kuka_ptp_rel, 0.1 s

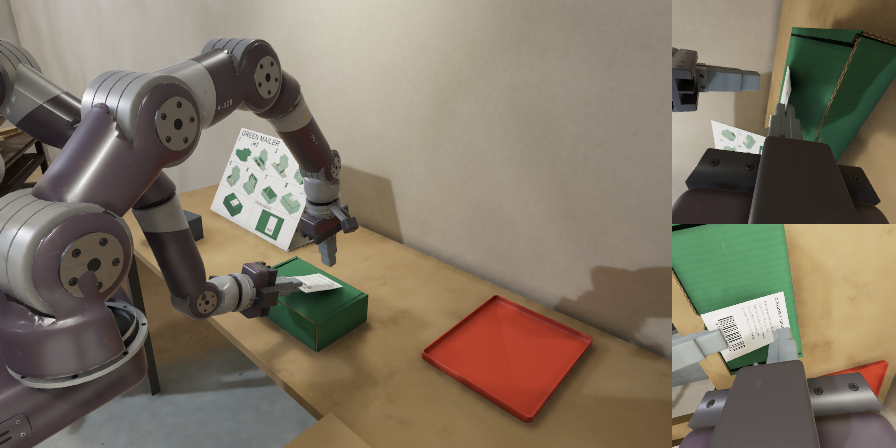R joints -10 49 17 71 0 32 -75, 581 -96 936, 17 3 -98, 98 -10 17, 0. L joints -48 37 76 52 46 -63 -100, 493 -77 904, 95 -10 -30, -30 3 -95, 0. Torso joints 773. Base. Camera -60 -625 1396, 71 57 -41, 63 -78 2

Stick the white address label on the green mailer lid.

R: PTP_REL {A1 -0.29, A2 1.59, A3 0.19, A4 -0.92, A5 -0.09, A6 -0.86, A7 0.36}
L: PTP_REL {A1 0.02, A2 1.26, A3 -0.33, A4 -0.73, A5 -0.10, A6 -0.13, A7 0.17}
L: GRIP(0.0)
